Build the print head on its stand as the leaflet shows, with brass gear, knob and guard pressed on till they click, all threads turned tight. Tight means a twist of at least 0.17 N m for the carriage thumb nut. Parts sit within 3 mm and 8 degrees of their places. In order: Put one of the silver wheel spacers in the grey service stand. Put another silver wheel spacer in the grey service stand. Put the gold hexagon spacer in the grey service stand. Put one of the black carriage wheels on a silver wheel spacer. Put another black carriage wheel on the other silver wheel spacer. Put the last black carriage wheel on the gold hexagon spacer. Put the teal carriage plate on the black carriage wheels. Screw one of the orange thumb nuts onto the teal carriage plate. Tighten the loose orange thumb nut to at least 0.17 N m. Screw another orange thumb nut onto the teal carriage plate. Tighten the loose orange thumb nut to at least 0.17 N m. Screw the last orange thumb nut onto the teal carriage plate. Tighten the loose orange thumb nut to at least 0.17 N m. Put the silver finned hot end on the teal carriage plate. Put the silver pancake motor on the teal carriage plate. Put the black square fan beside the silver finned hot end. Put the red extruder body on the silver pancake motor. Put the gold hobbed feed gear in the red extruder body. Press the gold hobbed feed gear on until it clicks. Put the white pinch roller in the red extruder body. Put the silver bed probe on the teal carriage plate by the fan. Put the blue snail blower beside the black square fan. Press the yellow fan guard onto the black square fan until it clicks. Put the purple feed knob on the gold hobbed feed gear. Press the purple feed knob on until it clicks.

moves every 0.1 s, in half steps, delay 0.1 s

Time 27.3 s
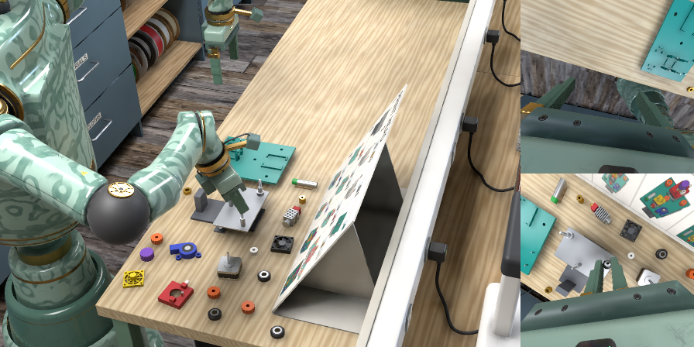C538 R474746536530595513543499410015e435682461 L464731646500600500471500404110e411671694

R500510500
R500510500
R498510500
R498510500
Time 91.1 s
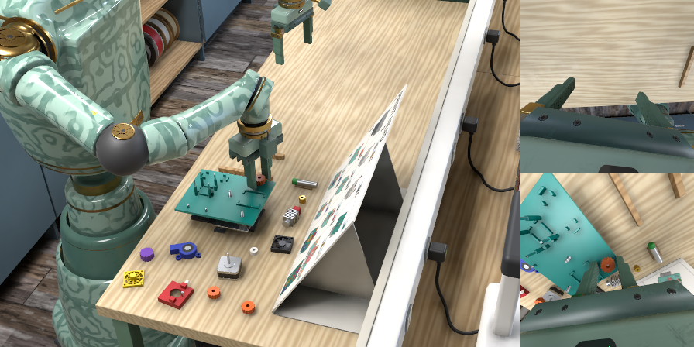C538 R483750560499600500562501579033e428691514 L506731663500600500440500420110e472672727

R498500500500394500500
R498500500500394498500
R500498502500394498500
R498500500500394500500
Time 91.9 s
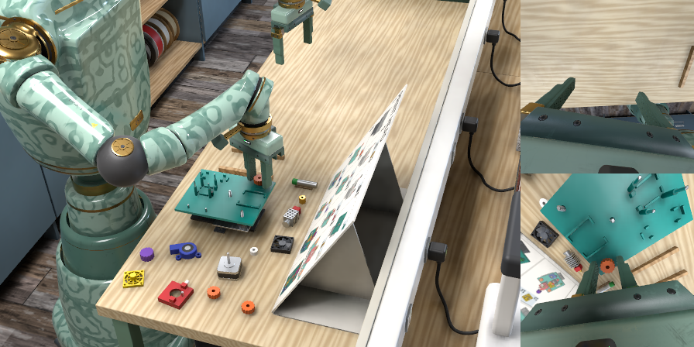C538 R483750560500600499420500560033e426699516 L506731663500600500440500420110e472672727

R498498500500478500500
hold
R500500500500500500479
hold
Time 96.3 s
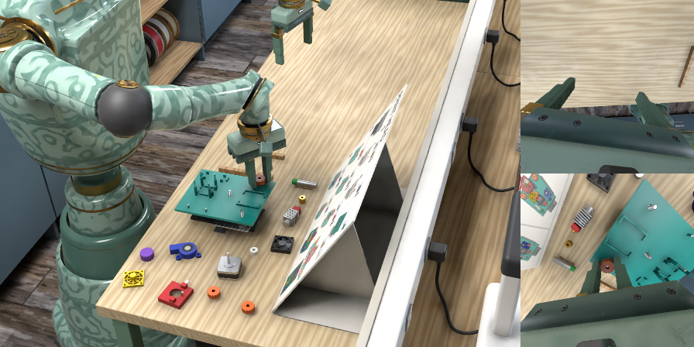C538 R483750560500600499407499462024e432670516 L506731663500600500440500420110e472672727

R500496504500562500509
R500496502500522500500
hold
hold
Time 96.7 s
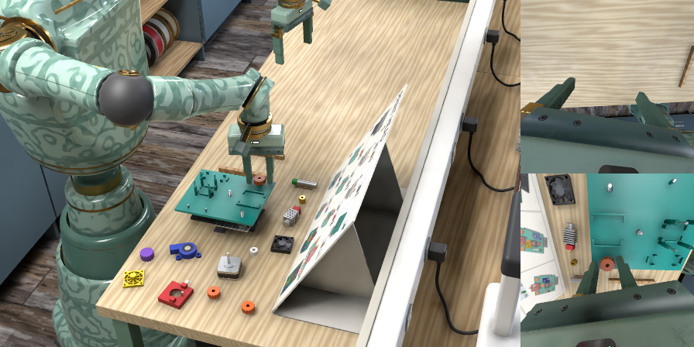C538 R483750561499600499400500510033e433667517 L506731663500600500440500420110e472672727

R498500500500500500500
hold
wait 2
R500498500500456500500
R500498502500412500500
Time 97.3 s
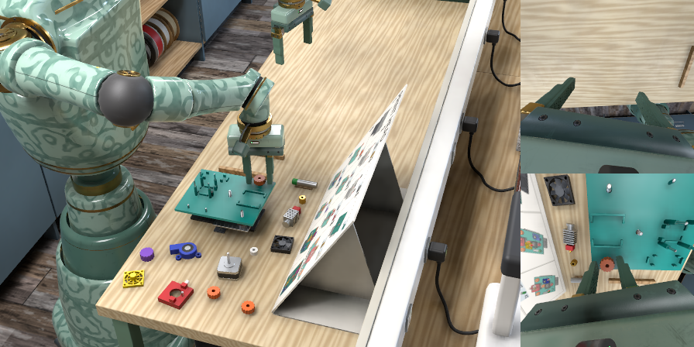C538 R483750560499600499400499506033e433667517 L506731663500600500440500420110e472672727

R498500500500394500500
R498500498500392500500
R498500500500392500500
R500500502500392500500
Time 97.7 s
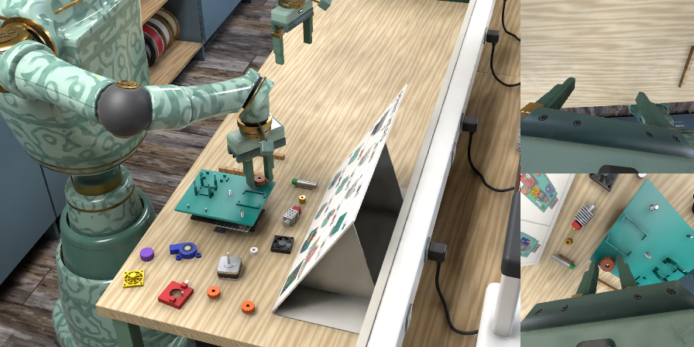C538 R483750560500600500425499434033e432673515 L506731663500600500440500420110e472672727

R500498500500392500500
R498498498498392500500
R498500500498392500500
R500500502500392500500
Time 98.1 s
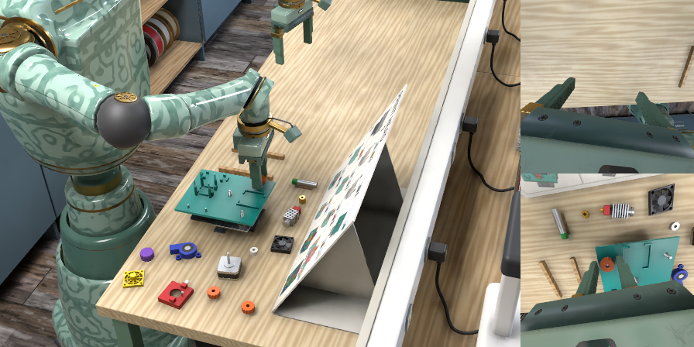C538 R483750560500600499495499400033e431677514 L506731663500600500440500420110e472672727

R500500500500392500500
R500500500500392500500
R498500500500392500500
R498498500500392500500
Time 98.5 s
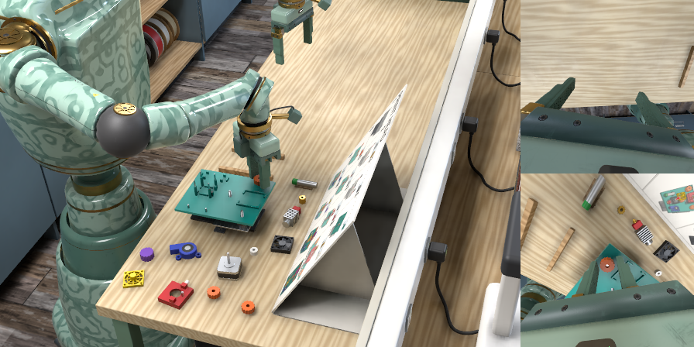C538 R483750561500600500561500421033e430681514 L506731663500600500440500420110e472672727

R498498500498392500500
R498500500498392500500
R500500500500392500500
R500500500500394500500
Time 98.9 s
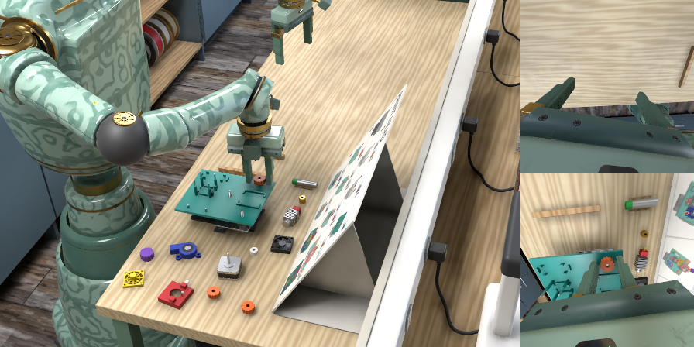C538 R483750561499600499600501499033e429686514 L506731663500600500440500420110e472672727

R500500500500394500500
R498500502500392500500
R498498500500392500500
R498500500500392500500
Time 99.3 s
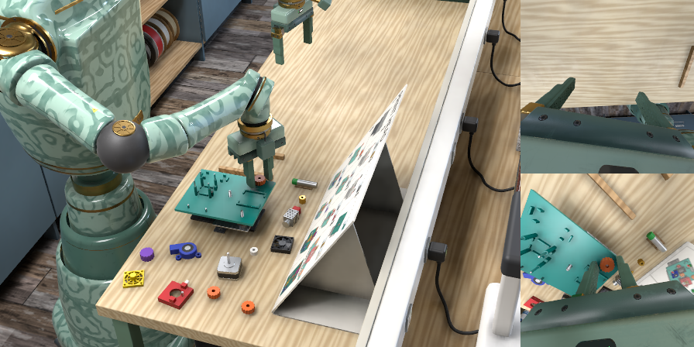C538 R483750561499600499578501563033e428689514 L506731663500600500440500420110e472672727

R500500500500392500500
R500500500500392500500
R500498500500392500500
R498500500500392500500
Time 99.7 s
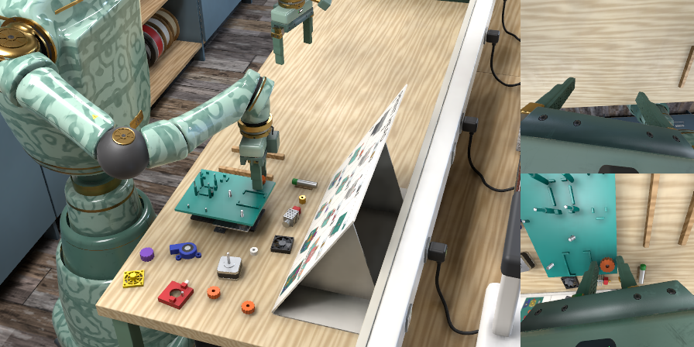C538 R483750560499600499499501600033e427694515 L506731663500600500440500420110e472672727

R498498500500392498500
R498500502500392500500
R500500500500392500500
R500500500500400500500
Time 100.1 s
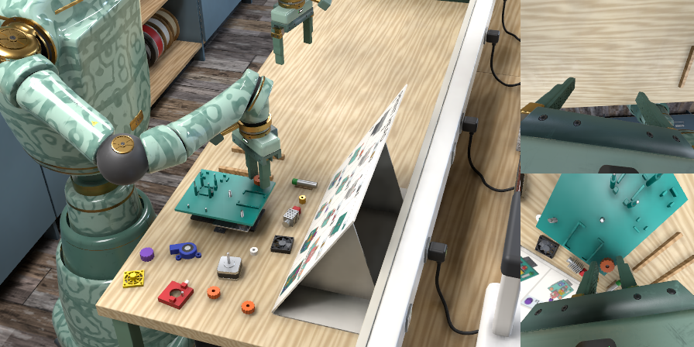C538 R483750561499600499427500568033e426698516 L506731663500600500440500420110e472672727

R498498500500438500500
R498500500500476500500
hold
R500498500500502500479
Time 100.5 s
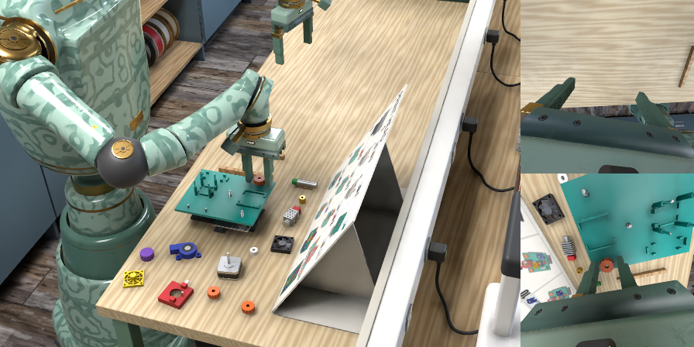C538 R483750560500600499407500536033e426700517 L506731663500600500440500420110e472672727

R500498500500502500500
hold
hold
hold
hold
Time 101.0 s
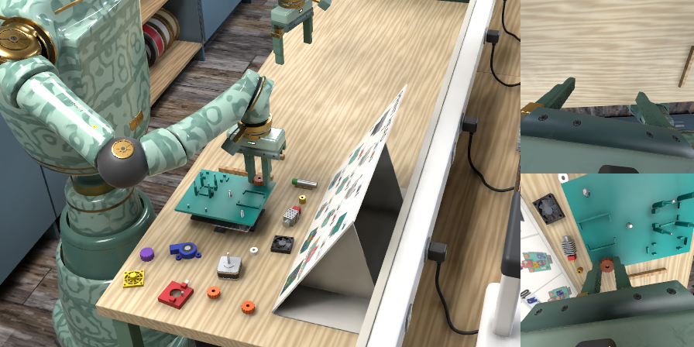C538 R483750560499600499407500536022e426699517 L506731663500600500440500420110e472672727

R498500502500544500500
R498500502500588500500
R498500502500606500500
R500498500500608500500
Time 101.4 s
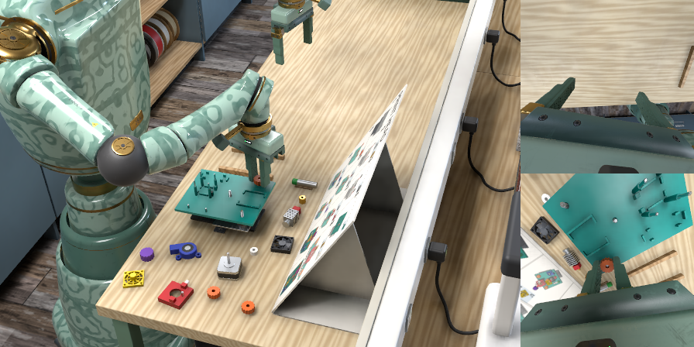C538 R483750560499600499437500577022e427697516 L506731663500600500440500420110e472672727

R500498500500608500500
R500498500500608500500
R500498500500608500500
R500498500500608500500
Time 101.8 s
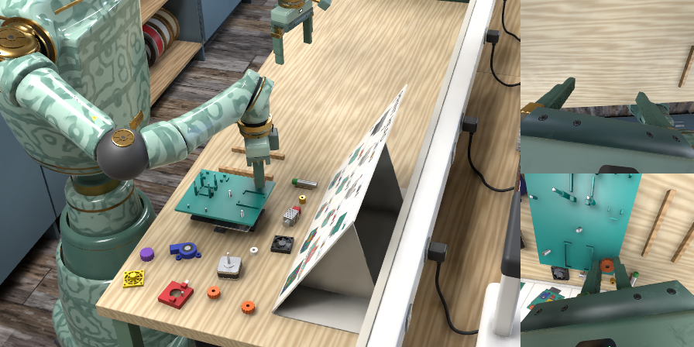C538 R483750561499600500512500599022e427693515 L506731663500600500440500420110e472672727

R500498500500608500500
R500498500500608500500e502488498
R500498500500608500500
R500498500500608500500
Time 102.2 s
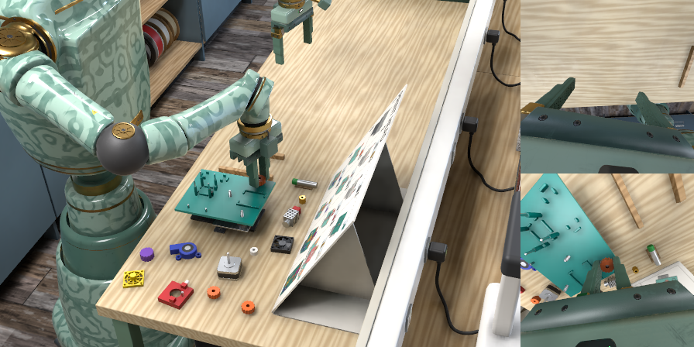C538 R483750561499600500579501561022e428689514 L506731663500600500440500420110e472671727

R500498500500608500500
R500498500500608500500
R500498500500608500500
R498498500500608500500
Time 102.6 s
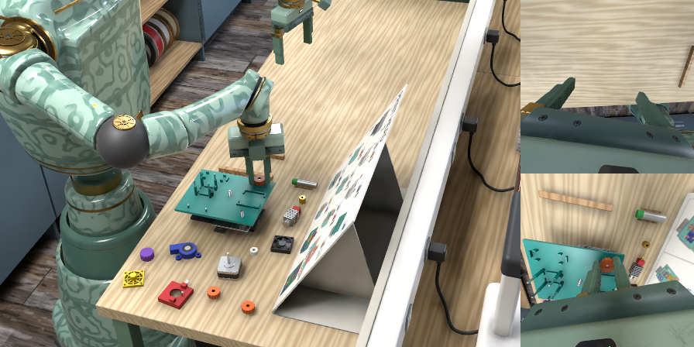C538 R483750561500600500599500485022e429685514 L506731663500600500440500420110e472671727

R498498500500608500500
R498498500500608500500
R498498500500608500500
R498498500500608500500
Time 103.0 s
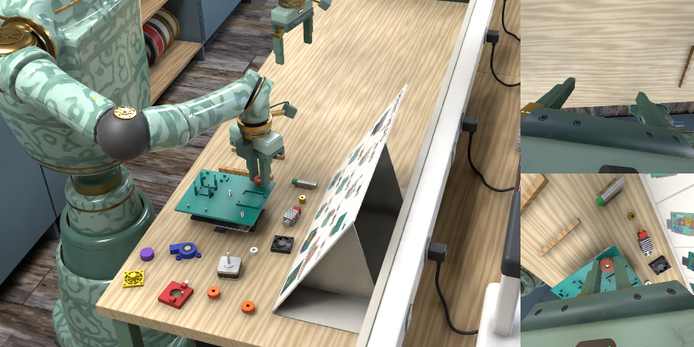C538 R483750561500600499566500425022e430682514 L506731663500600500440500420110e472671727

R498498500500608500500
R498496500500608500500
R498496502502608500500
R498496502502608500500
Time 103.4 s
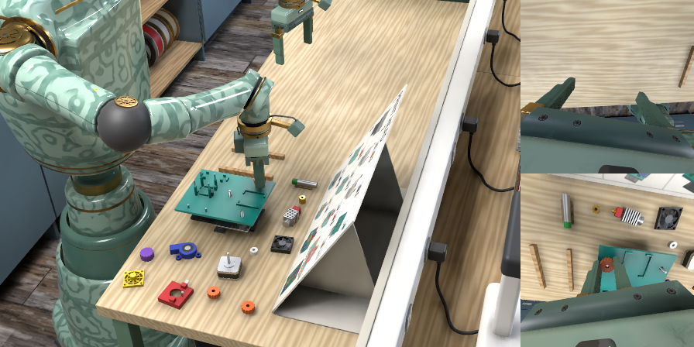C538 R483750560500600499482499402022e431676514 L506731663500600500440500420110e472671727

R498496502502608500500
R498496502502608500500
R498496502502608498500
R498496502500608498500
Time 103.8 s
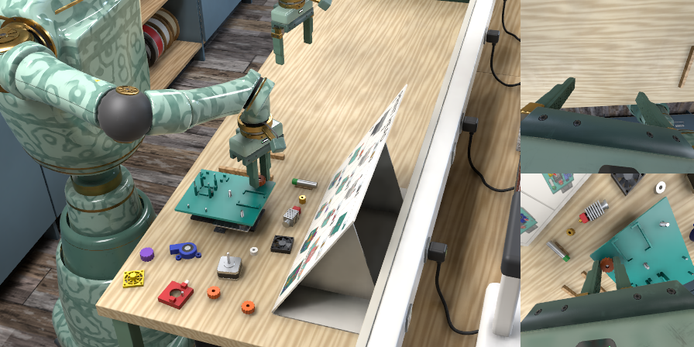C538 R483750560499600499417499445022e432672515 L506731663500600500440500420110e472671727

R500496502500608500500
R500496502500600498511
R500496502500564498500
hold
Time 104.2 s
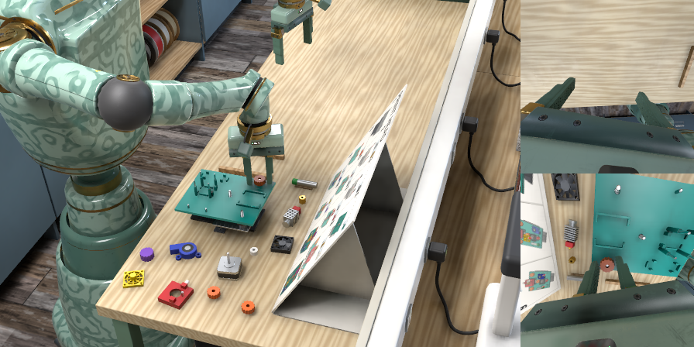C538 R483750561500600499400500508033e433667517 L506731663500600500440500420110e472671727

hold
R498500500
hold
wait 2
R500500500500456500500
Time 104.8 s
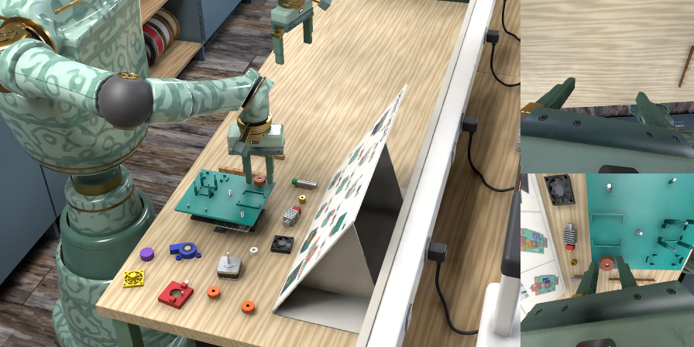C538 R483750561500600499400500509033e433667517 L506731663500600500440500420110e472671727

R500500500500412500500
R498498500500394500500
R498498500500392500500
R498500500500392500500
